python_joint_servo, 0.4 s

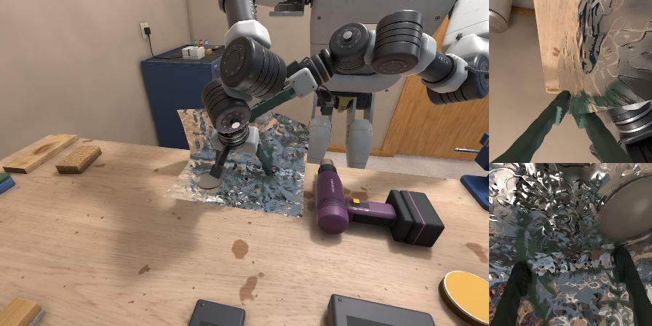R joints 121 16 -140 59 -76 48 -56, 542 -339 17, -50 0 -87, 0 -100 0, 124. L joints 76 -16 -47 73 -60 -35 40, 527 -321 161, 13 -80 -58, 99 7 12, 1. Torso joints 475. Camera 1065 -214 391, -81 -19 -56, -22 98 -1
right.servo_j([2.112, 0.283, -2.438, 1.029, -1.326, 0.836, -0.980])
right.gripper.move(0.124)
left.servo_j([1.335, -0.274, -0.826, 1.279, -1.049, -0.610, 0.701])
left.gripper.move(0.001)
torso.move(0.475)

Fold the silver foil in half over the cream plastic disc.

right.servo_j([2.111, 0.283, -2.438, 1.028, -1.325, 0.836, -0.981])
left.servo_j([1.349, -0.286, -0.808, 1.239, -1.054, -0.606, 0.750])
left.gripper.move(0.000)
